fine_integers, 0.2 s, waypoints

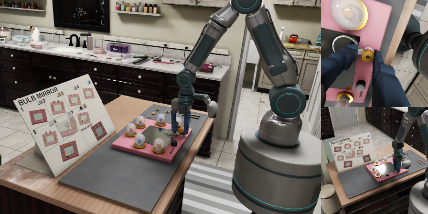R 370 186 62, -6 -2 -100, -93 -36 7, 36. Base. Camera -321 1061 609, 65 -67 -37, -70 -71 6
37036,18555,6182,25483,-17462,-650,3600,0,0,0

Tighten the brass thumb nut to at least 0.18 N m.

37404,17967,6259,28863,-10619,-297,3600,5,14,3
